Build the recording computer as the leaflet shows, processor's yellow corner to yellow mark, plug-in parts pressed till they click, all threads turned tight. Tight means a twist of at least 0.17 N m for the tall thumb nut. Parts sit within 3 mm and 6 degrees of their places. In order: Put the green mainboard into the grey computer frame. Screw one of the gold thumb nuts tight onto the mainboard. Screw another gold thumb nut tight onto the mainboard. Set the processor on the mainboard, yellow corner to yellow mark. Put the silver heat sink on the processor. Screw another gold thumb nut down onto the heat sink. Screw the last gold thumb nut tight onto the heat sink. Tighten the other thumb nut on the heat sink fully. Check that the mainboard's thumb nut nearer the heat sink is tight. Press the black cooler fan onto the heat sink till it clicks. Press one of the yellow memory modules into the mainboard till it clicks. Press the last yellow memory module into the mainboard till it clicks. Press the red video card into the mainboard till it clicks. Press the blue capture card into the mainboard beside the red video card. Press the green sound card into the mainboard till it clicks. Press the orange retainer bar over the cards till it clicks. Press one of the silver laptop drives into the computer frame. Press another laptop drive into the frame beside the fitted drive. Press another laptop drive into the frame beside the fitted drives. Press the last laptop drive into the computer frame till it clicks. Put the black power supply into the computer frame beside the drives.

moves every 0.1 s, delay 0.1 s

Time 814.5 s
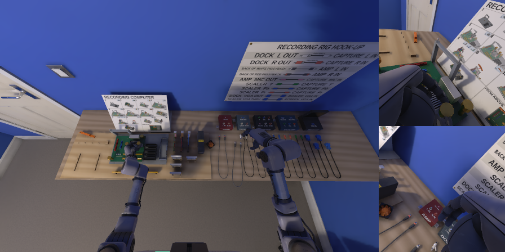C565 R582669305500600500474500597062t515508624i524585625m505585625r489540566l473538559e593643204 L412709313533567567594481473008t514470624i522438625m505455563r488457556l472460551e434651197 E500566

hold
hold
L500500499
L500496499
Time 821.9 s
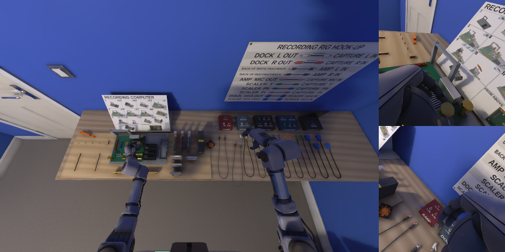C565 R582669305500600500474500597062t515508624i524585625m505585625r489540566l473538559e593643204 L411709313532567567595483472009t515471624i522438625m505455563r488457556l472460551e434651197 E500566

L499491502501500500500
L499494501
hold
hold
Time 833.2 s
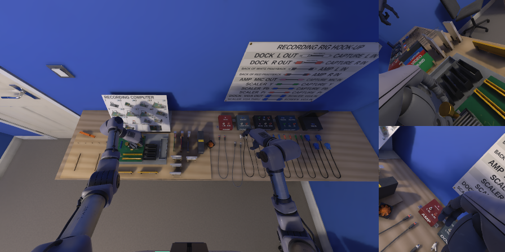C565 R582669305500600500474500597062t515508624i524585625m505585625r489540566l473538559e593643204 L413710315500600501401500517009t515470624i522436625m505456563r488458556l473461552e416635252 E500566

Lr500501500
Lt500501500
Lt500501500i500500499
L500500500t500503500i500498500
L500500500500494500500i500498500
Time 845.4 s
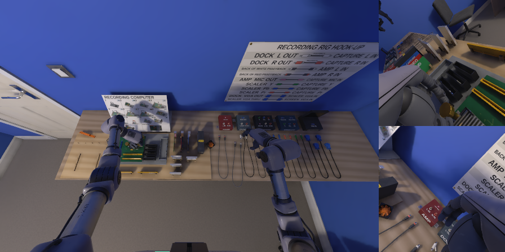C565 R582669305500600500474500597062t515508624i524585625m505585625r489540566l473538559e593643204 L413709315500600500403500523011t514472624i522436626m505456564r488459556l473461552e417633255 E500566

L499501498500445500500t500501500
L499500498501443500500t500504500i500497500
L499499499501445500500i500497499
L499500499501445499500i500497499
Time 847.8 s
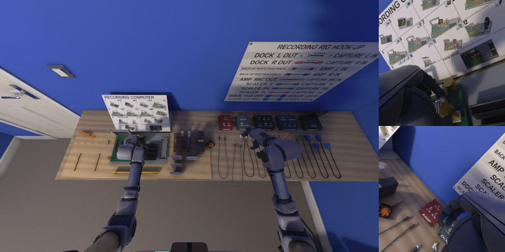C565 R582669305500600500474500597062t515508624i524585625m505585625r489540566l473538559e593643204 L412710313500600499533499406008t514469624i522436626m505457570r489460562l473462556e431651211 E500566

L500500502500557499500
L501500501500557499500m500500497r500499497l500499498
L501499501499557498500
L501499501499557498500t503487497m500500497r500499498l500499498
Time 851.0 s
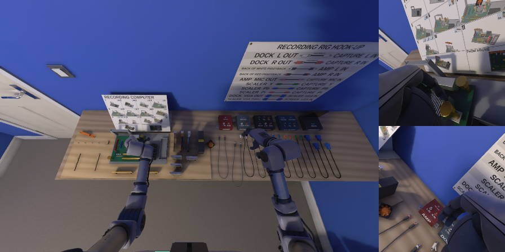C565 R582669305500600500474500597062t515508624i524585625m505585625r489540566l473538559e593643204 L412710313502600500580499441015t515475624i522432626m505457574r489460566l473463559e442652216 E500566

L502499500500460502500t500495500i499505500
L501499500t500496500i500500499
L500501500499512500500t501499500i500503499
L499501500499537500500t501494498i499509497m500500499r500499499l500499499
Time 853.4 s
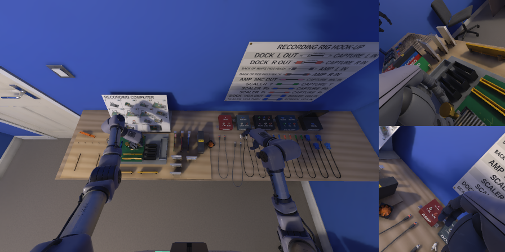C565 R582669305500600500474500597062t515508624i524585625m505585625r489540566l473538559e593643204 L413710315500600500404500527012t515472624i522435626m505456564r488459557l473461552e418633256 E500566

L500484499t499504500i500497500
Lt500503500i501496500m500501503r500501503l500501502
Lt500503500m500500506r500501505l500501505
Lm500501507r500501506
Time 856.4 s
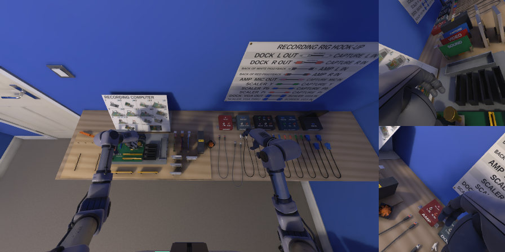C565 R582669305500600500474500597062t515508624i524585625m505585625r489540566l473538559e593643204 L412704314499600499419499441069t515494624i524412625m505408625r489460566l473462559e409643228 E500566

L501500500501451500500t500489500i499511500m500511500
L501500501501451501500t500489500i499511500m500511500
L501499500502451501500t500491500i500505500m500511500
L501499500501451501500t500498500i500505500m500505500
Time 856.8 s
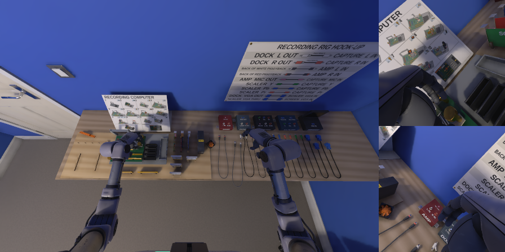C565 R582669305500600500474500597062t515508624i524585625m505585625r489540566l473538559e593643204 L412705314500600498469499405045t515482624i523425625m505420625r489460566l473462559e416648213 E500566

L501499500501450501500t500498500m500505500
L501500501501450501500i500501500m500501500
L501500501500451501500t500493499i500503500m500504499r500500499l500500499
L501503501500451501500t500499500i500501500m500502500r500500501l500500501
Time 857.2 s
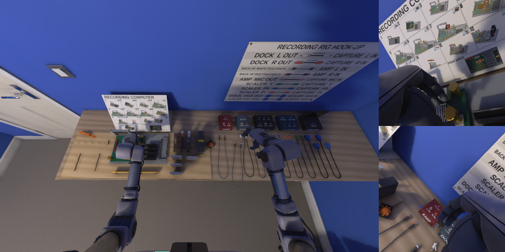C565 R582669305500600500474500597062t515508624i524585625m505585625r489540566l473538559e593643204 L412704313501600500538499408035t515478624i523429625m505427625r489460566l473462559e434652211 E500566

L500506501500451502500t500498500i500502500m500502500r500500501l500501500
L501508501500451502500t500502500i500499500l500500501
L501508502500451501500
L500507502500451501500
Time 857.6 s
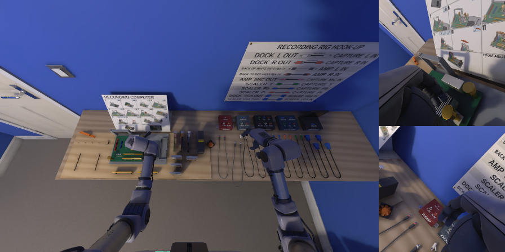C565 R582669305500600500474500597062t515508624i524585625m505585625r489540566l473538559e593643204 L413707314501600500593499463031t515476624i523430625m505430625r489460566l473463560e446651221 E500566

L499506501499454501500
L500503500499470501500
hold
hold
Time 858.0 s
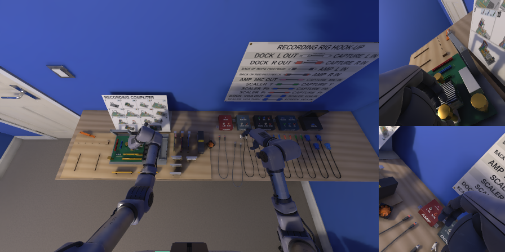C565 R582669305500600500474500597062t515508624i524585625m505585625r489540566l473538559e593643204 L412709314500600500599500515032t515477624i523430625m505430625r489460566l473462560e449647237 E500566

hold
L500500501i500501500m500501500
L500501501t500496500i500505500m500505500
hold
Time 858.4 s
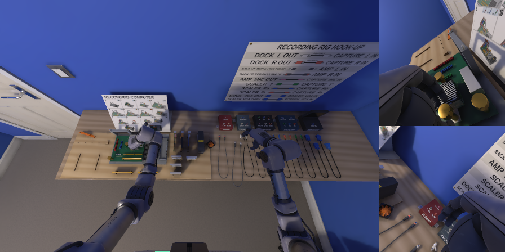C565 R582669305500600500474500597062t515508624i524585625m505585625r489540566l473538559e593643204 L413710314500600500599500515031t515477624i523430625m505430625r489460566l473462560e449647238 E500566

Li500505500m500505500
L500500500500501500500t500497500i500505500m500505500
L500500500500503500500i500505500m500505500
L500500500500512500500t500497500i500501500m500505500
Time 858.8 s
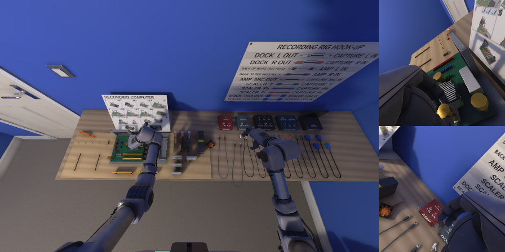C565 R582669305500600500474500597062t515508624i524585625m505585625r489540566l473538559e593643204 L412710314500600500599500514022t515473624i522436625m505436625r489460566l473462560e449647238 E500566

L500500500500523500500t500494499i500504499m500503499l500500499
L500500500500529500500t502479493i499511496m500509495r500500497l500500497
L500500500500531500500t503471489i499516494m500513493
L500500500500530500500t502472489r500500497l500500497
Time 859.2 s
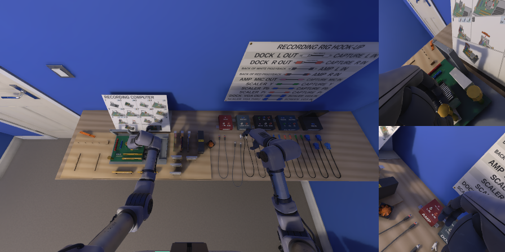C565 R582669305500600500474500597062t515508624i524585625m505585625r489540566l473538559e593643204 L412710314500600499598500481017t516470624i522438625m505439625r489460565l473462558e448649231 E500566

L500500500501529500500t502471489i499517494m500514494r500500497l500500498
L500500500501528500500t503468486i498519493m500516493r500500497l500500498
L500500500500528500500t504465484i498520492m500517492r500500497l500500498
L500500500500528499500t504463482i498521492m500518491r500500497l500500498
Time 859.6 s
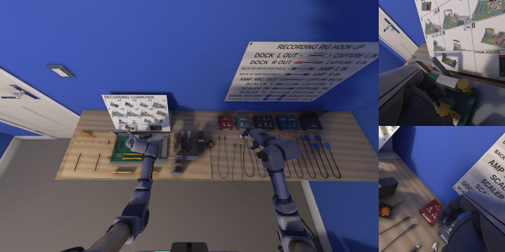C565 R582669305500600500474500597062t515508624i524585625m505585625r489540566l473538559e593643204 L413710314500600500584500446016t516470624i522438625m505440625r489460561l473462555e445651220 E500566

L500500500500529499500t504461481i498522491m500519490l500499498
L500500500500529500500r500499497l500499498
L500500500500528500500l500499498
L499500500500528499500
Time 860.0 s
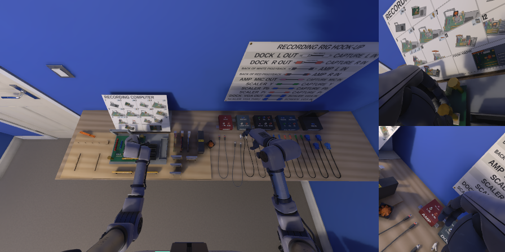C565 R582669305500600500474500597062t515508624i524585625m505585625r489540566l473538559e593643204 L413710314499600500551500414015t515469624i522438625m505440625r488459557l473461553e439652214 E500566

L499500500500528499500t505461480r500499499l500499499
L500500500500529500500
L500500500500528500500
L499500500500529499500
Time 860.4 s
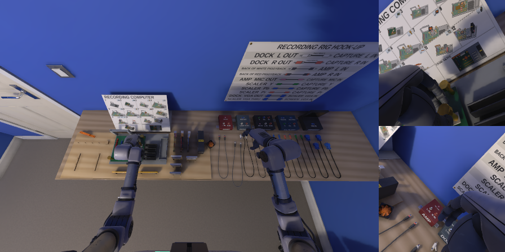C565 R582669305500600500474500597062t515508624i524585625m505585625r489540566l473538559e593643204 L413710314499600500513500401015t516469624i522438625m505440625r488458556l472460551e430651211 E500566

L499500500500529499500
L500500500500529500500
L500500500500529500500
L500500500499529499500
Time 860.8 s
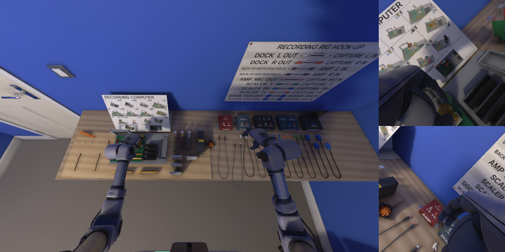C565 R582669305500600500474500597062t515508624i524585625m505585625r489540566l473538559e593643204 L412710314499600501472500404015t517469624i522438625m505440625r488458556l472460551e420649212 E500566

L500500500499527499500t502462480r500499500
L500500500500521500500
L500500499500514500500
L500500500499511500500
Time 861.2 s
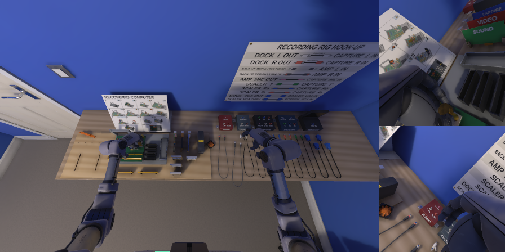C565 R582669305500600500474500597062t515508624i524585625m505585625r489540566l473538559e593643204 L412710314500600501441500419015t518469624i522438625m505440625r488457556l472460551e413646218 E500566

L500500500499510500500
L500500499500510500500t500462481i498523490
L500500499500510500500
L500500500500510500500
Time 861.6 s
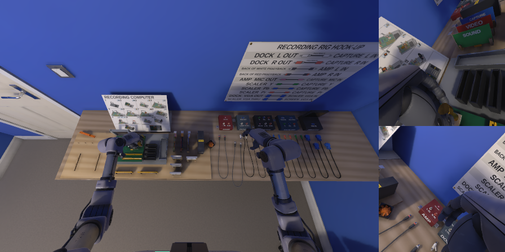C565 R582669305500600500474500597062t515508624i524585625m505585625r489540566l473538559e593643204 L412710314500600500430500428015t518469624i522438626m505440625r488457556l472460551e411645221 E500566

L500500500500498500500
hold
hold
hold
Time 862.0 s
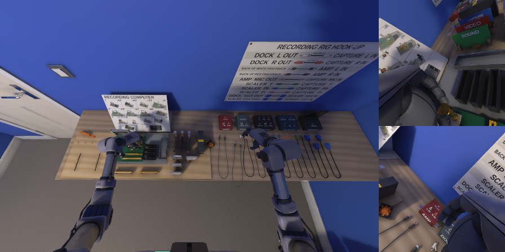C565 R582669305500600500474500597062t515508624i524585625m505585625r489540566l473538559e593643204 L412710314500600500430500428015t516469624i522438625m505440625r488457556l472460551e411645221 E500566

hold
Lt500471488i499517493m500514493
Lt500489497i500506498m500505498
Lt500501500i500499500m500499500
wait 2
Lt499500500i500499500m500499500
Lt499502500i500498500m500497500
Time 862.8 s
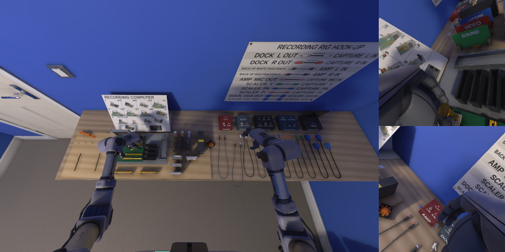C565 R582669305500600500474500597062t515508624i524585625m505585625r489540566l473538559e593643204 L412710314500600500430500428020t517472624i522435626m505438625r488457556l472460551e411645221 E500566

Lt499505500i501494500m500493500r500501503l500501502
Lt499505500m500493500r500501505l500501504
Lt499502500i500498500m500496500r500501505l501502505
L500500500500499500500r500501505l500501505
L500500500500492500500r500501504l500501504
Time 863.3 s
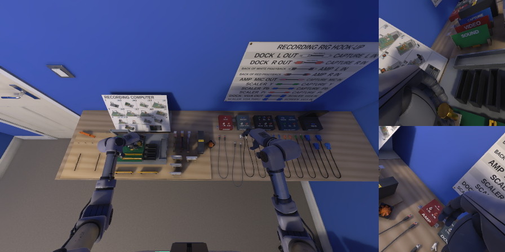C565 R582669305500600500474500597062t515508624i524585625m505585625r489540566l473538559e593643204 L412710314500600500430500428031t516476624i523430626m505431625r488458561l473462555e411645221 E500566

L500500499500485500500t500498500i500503499m500502500r500502504l500500503
L500500499500488500500t500496500i499506499m500505500
L500500500m500505500
Lt500496500i500504500m500505500
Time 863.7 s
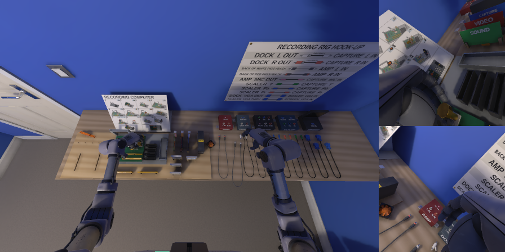C565 R582669305500600500474500597062t515508624i524585625m505585625r489540566l473538559e593643204 L412710314500600500441500419026t515474624i522434625m505433625r489460565l473462559e412646218 E500566

Lt500497500i500498500m500505500
Lt500499500m500505500
L500500500500502500500i500501500m500501500
L500500500500508500500t501484495i499509498m500507496r500499499l500500499
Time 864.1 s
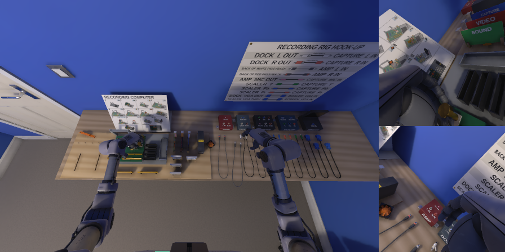C565 R582669305500600500474500597062t515508624i524585625m505585625r489540566l473538559e593643204 L412710314500600500442500419020t515471624i522434625m505438626r489460566l473462559e413646218 E500566

L500500500500515500500t503471489i499516495m500513493r500500497l500500497
L500500500500518500500t502475491i499513496m500512494
L500500500500520500500t502472489i499515495m500514494r500500497l500500498
L501499500499520500500t502469486i499518494m500515493r500500497l500500498
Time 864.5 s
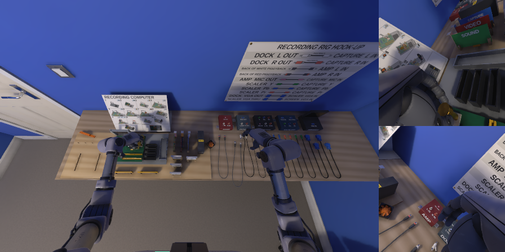C565 R582669305500600500474500597062t515508624i524585625m505585625r489540566l473538559e593643204 L412710314500600501431500428016t516469624i522436625m505439625r489460564l473462558e411645222 E500566

L501500499499520500500t501465483i498520493m500516492l500500498
L501500499500520499500t501462480i498522491m500518490r500500497l500500498
L501500499500518499500l500499498
L501500499499512500500r500499497l500499498
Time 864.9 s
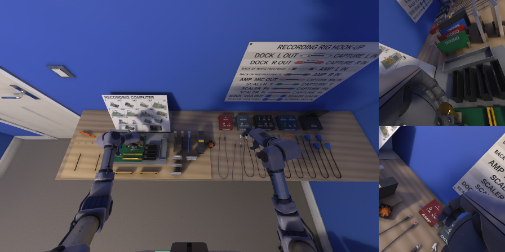C565 R582669305500600500474500597062t515508624i524585625m505585625r489540566l473538559e593643204 L412710314500600501411500454015t519468624i522436625m505440625r489460560l473462555e410643230 E500566

Ll500499498
hold
Lt499463481r500499499l500499498
L500500499500500500500
hold
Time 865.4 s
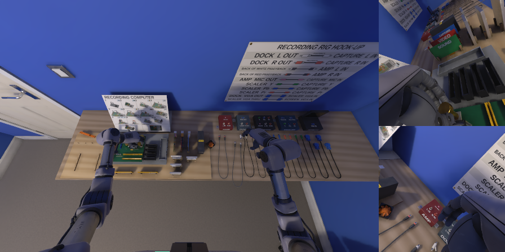C565 R582669305500600500474500597062t515508624i524585625m505585625r489540566l473538559e593643204 L412710314500600500407500463014t519468623i522436625m505440625r488459557l473461552e410642233 E500566

Li498523491r500499499l500499500
hold
L500500500500500500500
hold
Lt498463481
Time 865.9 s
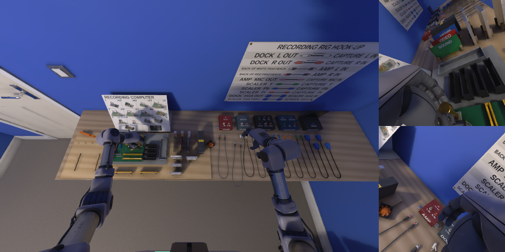C565 R582669305500600500474500597062t515508624i524585625m505585625r489540566l473538559e593643204 L412710314500600500408500462014t519467623i522436625m505440625r488457556l472460551e410642233 E500566

hold
Lt498465482i498522491m500517491
Lt498482493i499511496m500508496
Lt501500500i500501500m500501500
Lt501500500i500499500m500499500
Lt500501500
Li500499500m500499500
Lt499501500i500499500m500499500
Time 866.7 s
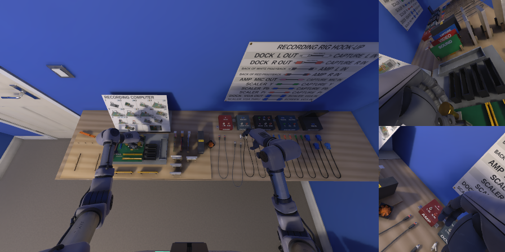C565 R582669305500600500474500597062t515508624i524585625m505585625r489540566l473538559e593643204 L412710314500600501407500462020t519470624i522433626m505438625r488457556l472460551e410642233 E500566

Lt499505500i500495500m500494500r500500501l500500501
Lt498508500i501494500m500491500r500501505l500501504
Lt497506500i500496500m500492500r500503506l500501504
Lt498502500i500499500m500497500r500502507l500501504
Li500502500r500501505l500501504
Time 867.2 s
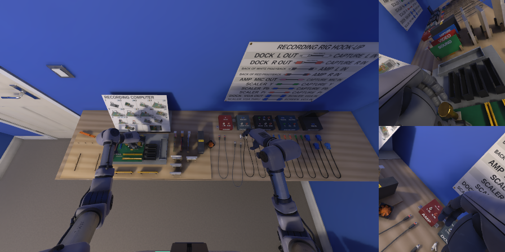C565 R582669305500600500474500597062t515508624i524585625m505585625r489540566l473538559e593643204 L412710314500600500407500462034t516477624i523428626m505429625r489460561l472461555e410642233 E500566

Lt499500501r500500504l500501503
L501494499l500501503
L501485499500501500500t499500500
L499483499500494500500l500501501
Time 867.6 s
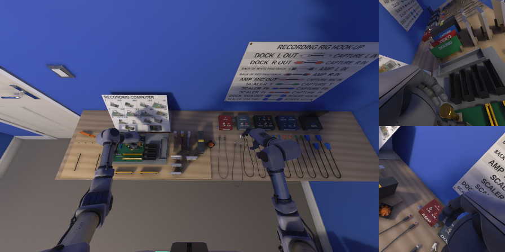C565 R582669305500600500474500597062t515508624i524585625m505585625r489540566l473538559e593643204 L412708314500600501407500462032t515477625i523430626m505430625r489460566l473462559e410642233 E500566

L495487500500483500500
L493494499500474500500
L491498500500469500500
L491499500500467500500
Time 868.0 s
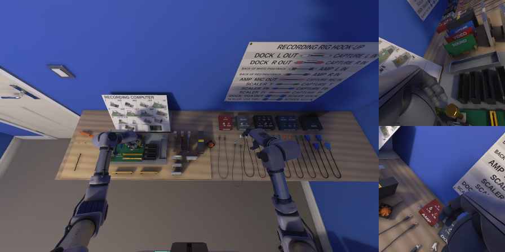C565 R582669305500600500474500597062t515508624i524585625m505585625r489540566l473538559e593643204 L410703314499600500417500444032t515477624i523430626m505430625r489460566l473463560e407642225 E500566

L491500500500466500500
L491500500501467500500
L491500501501468500500
L491500500501467500500
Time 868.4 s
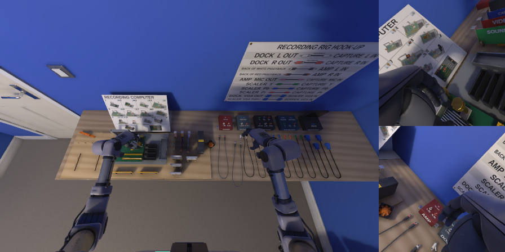C565 R582669305500600500474500597062t515508624i524585625m505585625r489540566l473538559e593643204 L406703314500600500458500409032t515477624i523430626m505430625r489460566l473463560e408644215 E500566

L491500501500466501500
L491500500500466501500
L491500501500466501500
L491501500500467501500
